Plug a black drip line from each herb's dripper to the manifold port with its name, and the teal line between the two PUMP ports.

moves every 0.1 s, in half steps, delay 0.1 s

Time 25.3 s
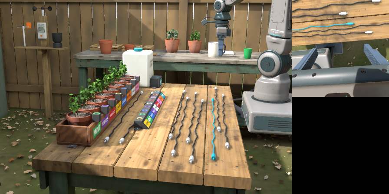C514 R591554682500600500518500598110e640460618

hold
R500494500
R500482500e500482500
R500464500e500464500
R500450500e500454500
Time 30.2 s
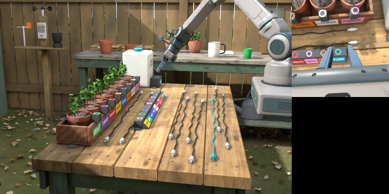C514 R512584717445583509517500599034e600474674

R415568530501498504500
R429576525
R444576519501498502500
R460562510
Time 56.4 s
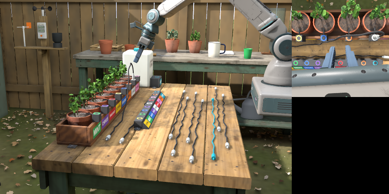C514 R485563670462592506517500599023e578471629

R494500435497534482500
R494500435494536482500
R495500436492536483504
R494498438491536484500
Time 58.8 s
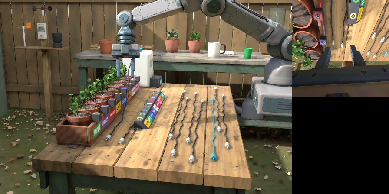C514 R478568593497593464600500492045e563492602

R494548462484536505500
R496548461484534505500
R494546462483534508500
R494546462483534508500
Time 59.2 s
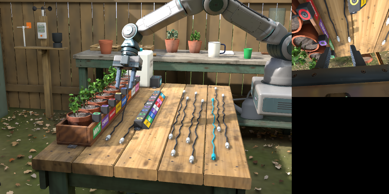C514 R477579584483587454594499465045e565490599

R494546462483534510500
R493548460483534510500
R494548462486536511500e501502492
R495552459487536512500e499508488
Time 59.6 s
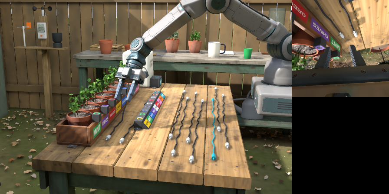C514 R475588577468580450584500445045e565490598

R495556456487534512500e494516492
R489566458488528511500e483536490
R483572460492522509500
R483564468496514505500
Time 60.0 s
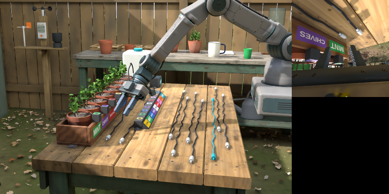C514 R474602567449572453567500426045e563497595

R486542478
R492518493
R498506497
hold
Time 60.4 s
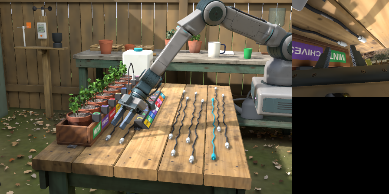C514 R471609563446571455564500423045e561502593

hold
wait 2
R501498502
R500498503
hold
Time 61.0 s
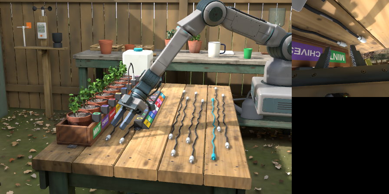C514 R471609563446571455564500423045e561502593

hold
hold
R488504484
R475510469
R466522458
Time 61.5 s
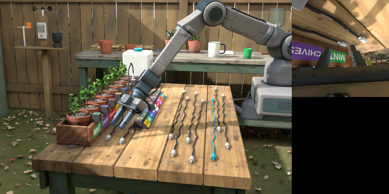C514 R470610561446571455564500423045e560504593

R464530462500502500500
R473532473
R484528485
R494516495
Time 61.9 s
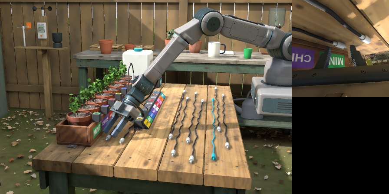C514 R463616555446571455563500423045e558514591

hold
hold
hold
hold
R500500500500500500460
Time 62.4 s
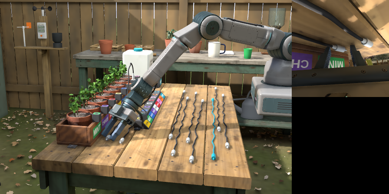C514 R463617554446571455563500423045e557515591

R500500500500500500460
R500500500500500500472
hold
hold
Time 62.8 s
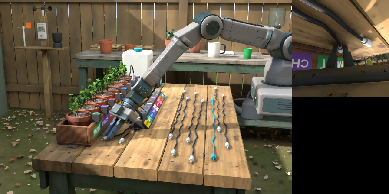C514 R463617554445571455563500423012e557515591

hold
hold
hold
hold
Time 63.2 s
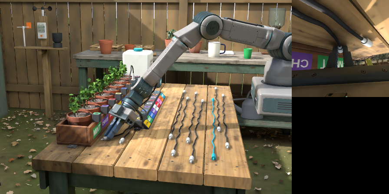C514 R463617554445571455563500423011e557515591

hold
hold
hold
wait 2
R510488510
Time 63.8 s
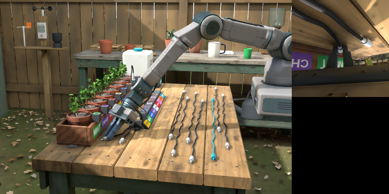C514 R463617554445571455563500423011e557515591

R523472521500498500500
R529448533502488499500
R531438542505476496500e514440519
R522438543507468492500
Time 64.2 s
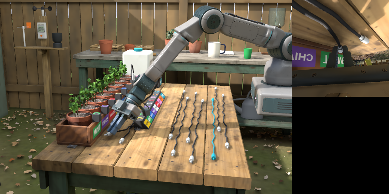C514 R466612558447571454566500425011e559508593

R517444540508464491500
R510448537510462490500
R507448537511462492500
R507448537512462493500
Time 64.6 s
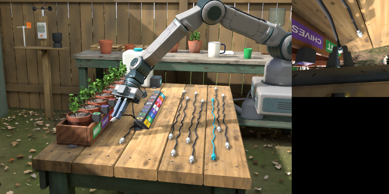C514 R470599566463576447582500443011e561500596

R507448537512464493500
R510450540514464492500
R512456543515464494500
R516468548516464495500
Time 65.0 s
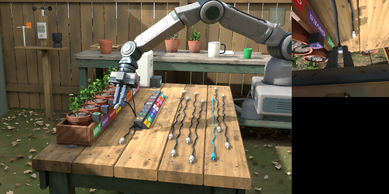C514 R472588575483583447595500469011e560499600

R518478551516464495500
R519488556518464497500
R520492557519464498500
R520494557520466500500
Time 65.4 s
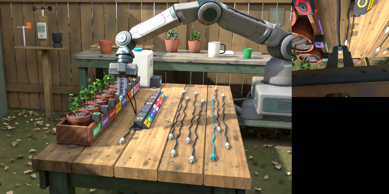C514 R475584584496589454600500491011e559500603

R522496556520466500500
R523496555521466502500e502496493
R523496555522468503500
R525494554524468505500
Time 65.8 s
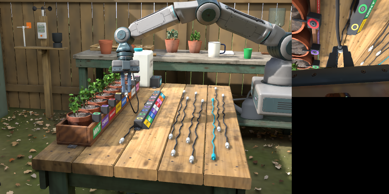C514 R479583596505594467599500516011e559500604

R525494557524468505500
R526492558523470508500
R526494555524470509500
R528494554524470512500
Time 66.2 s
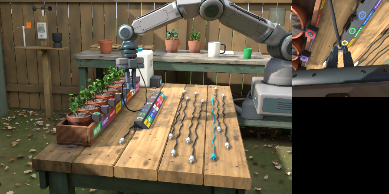C514 R484582608506599484593500538011e562495601

R529494556524472512500
R530494557525474514500
R530494557525474517500
R532496556525474517500
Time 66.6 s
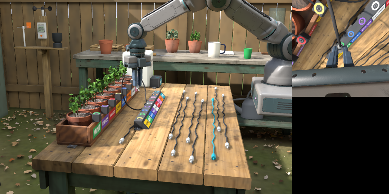C514 R490581619498600502583501556011e568485598

R532494556524474519500
R532494556523476521500
R533496555524476522500
R536498555522478523500
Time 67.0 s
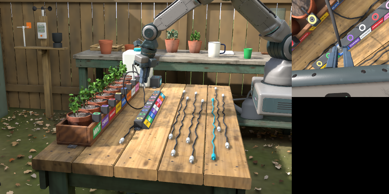C514 R497580631482597517571501570011e576476596

R536500555522478526500
R533510555522480526500
R532522553520482527500
R527536547519482528500
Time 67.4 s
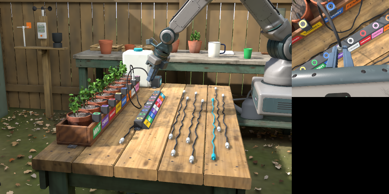C514 R505581643460587528558500582011e583467601

R523548541520482530500
R505562534517486527500
R483570525511490522500
R473560517505494514500
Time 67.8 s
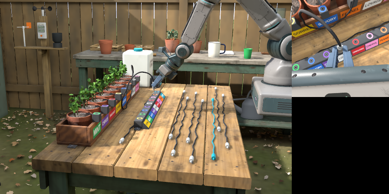C514 R508590651443575533549500587011e579470610

R476540511
R485518504
hold
hold
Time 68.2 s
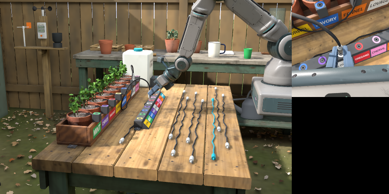C514 R504599653437571533547500588011e571478614

hold
R502512499504500502500
R504522499505500504500
R504524499505500504500
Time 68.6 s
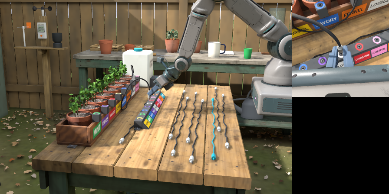C514 R503600653437570533547500588011e570479613

R503518500
R500518500500500500500
R500522500498500497500
R502526499
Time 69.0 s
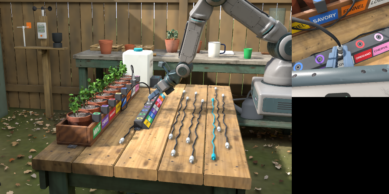C514 R504604653436568535547499588011e567483612

R503530500
R504534499498500494500
R504540499497500490500
R504536499
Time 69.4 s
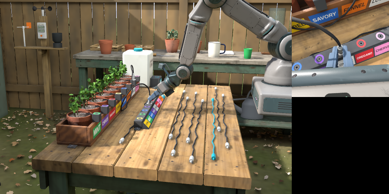C514 R504607653435568535547499588011e565486612

R504532499
R504524499497500492500
R503514500
R503504500498500494500
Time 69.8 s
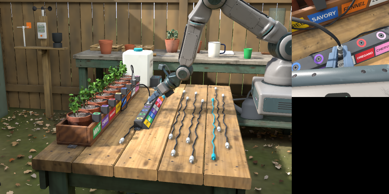C514 R504607653435567535547500588011e565486612

R503496500500500497500
R503494500
hold
hold
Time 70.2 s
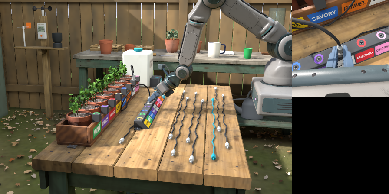C514 R504607653436569534547499588011e566485612

R503496500502500499512
R503498500
hold
hold
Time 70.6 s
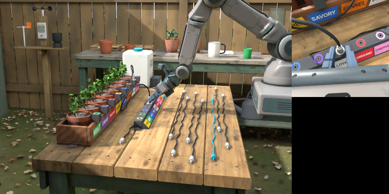C514 R504607653436569535547499588023e566485612

hold
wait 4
R500502500
hold
hold
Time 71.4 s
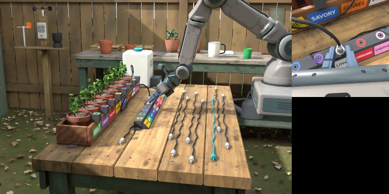C514 R504607653436569535547498588023e566485612

hold
R512486493498500501500
R525470487
R537444490498500501500
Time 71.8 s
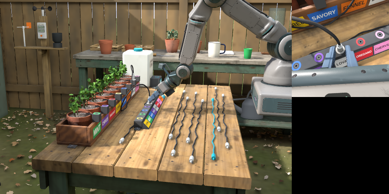C514 R506604652436569534547499588023e568482612

R538426501498498497500
R528426517493494488500
R514436532488488477500
R505450534485482469500
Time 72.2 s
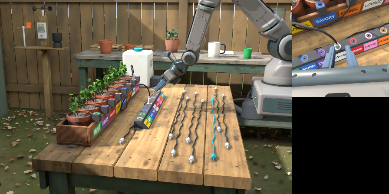C514 R512590654440575528543500590023e580467618

R503458530485480466500
R503464528488480467500
R500464527489478468500
R501464529491478467500
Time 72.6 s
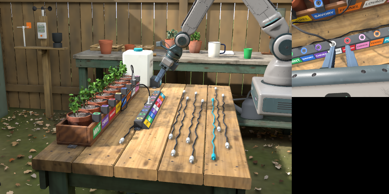C514 R512582660456589513529499596023e591461637

R503462530492478469500
R504468529492476469500
R504472532495474469503
R503480538496474471500
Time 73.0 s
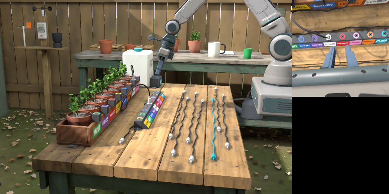C514 R513575667476597503512499599026e594463650

R501486539497474470500
R502492543500474470500
R502496546501472472503
R503500545503470473500
